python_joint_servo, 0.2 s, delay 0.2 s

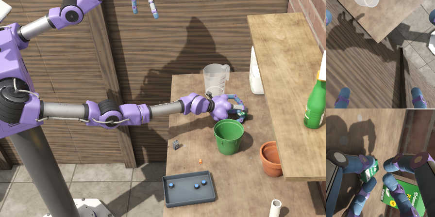R joints 57 4 24 0 -23 60, 992 -334 44, 87 -10 -47, 25 -74 63, 26, tips 0 -27 178, 20 0 174, 0 18 174, -28 3 177. L joints 101 -15 31 75 -159 151, 756 39 521, 24 -10 -97, -44 -90 -2, 195, tips 0 110 179, 110 0 179, 0 -110 179, -110 0 179. Camera 214 -1439 1268, 24 71 -66, 91 -40 -9
right.servo_j([0.998, 0.066, 0.422, -0.002, -0.403, 1.039])
right.gripper.move(0.026)
right.move_thumb(0.000, -0.027, 0.178)
right.move_index(0.020, 0.000, 0.174)
right.move_middle(0.000, 0.018, 0.174)
right.move_ring(-0.028, 0.003, 0.177)
left.servo_j([1.766, -0.268, 0.540, 1.302, -2.771, 2.642])
left.gripper.move(0.195)
left.move_thumb(0.000, 0.110, 0.179)
left.move_index(0.110, 0.000, 0.179)
left.move_middle(0.000, -0.110, 0.179)
left.move_ring(-0.110, 0.000, 0.179)

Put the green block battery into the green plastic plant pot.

right.servo_j([0.871, 0.070, 0.740, 0.096, -0.623, 1.063])
right.gripper.move(0.011)
right.move_thumb(0.000, -0.021, 0.176)
right.move_ring(-0.021, -0.004, 0.174)
left.servo_j([1.766, -0.268, 0.541, 1.303, -2.772, 2.643])
